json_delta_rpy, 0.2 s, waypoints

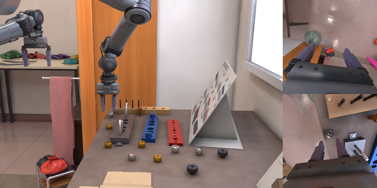R 376 -403 50, 0 0 -100, -11 -99 0, 40. L 457 -76 249, 0 0 -100, 0 100 0, 94. Base. Camera -973 -479 466, 97 -5 -25, -5 -100 0

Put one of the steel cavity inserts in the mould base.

{"right": {"position": {"x": 10.3, "y": -2.7, "z": -3.4}, "rotation": {"roll": -0.1, "pitch": 0.1, "yaw": 0.0}}, "left": {"position": {"x": -0.5, "y": 0.1, "z": 0.0}}, "base": {"forward": -0.1, "left": 0.0, "turn_left": 0.0}}
